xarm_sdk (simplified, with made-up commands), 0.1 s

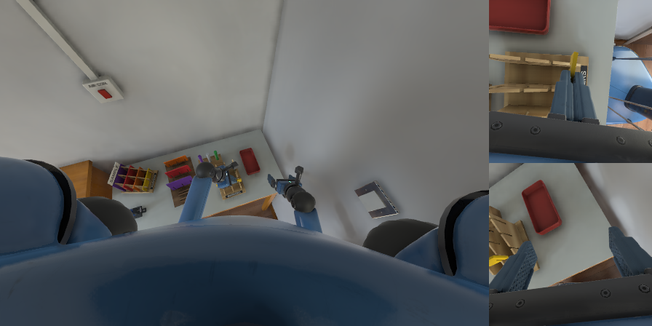R 376 -144 203, 66 19 -73, 10 -98 -16, 94. L 371 80 139, 18 -42 -89, -95 -30 -5, 4. Base. Camera 92 4 924, 44 3 -90, 7 -100 0
right.set_servo_cartesian([376.3, -143.5, 203.4, -167.4, -41.8, -2.4])
right.set_gripper_position(850)
left.set_servo_cartesian([370.7, 79.5, 139.1, -177.1, -27.1, -73.7])
left.set_gripper_position(34)
base.move(0.0, 0.0, 0.0)

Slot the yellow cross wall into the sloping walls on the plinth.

right.set_servo_cartesian([376.4, -143.3, 203.4, -167.4, -41.8, -2.4])
left.set_servo_cartesian([368.0, 69.4, 124.2, -179.6, -25.5, -67.3])
left.set_gripper_position(0)
base.move(0.0, 0.1, 0.0)
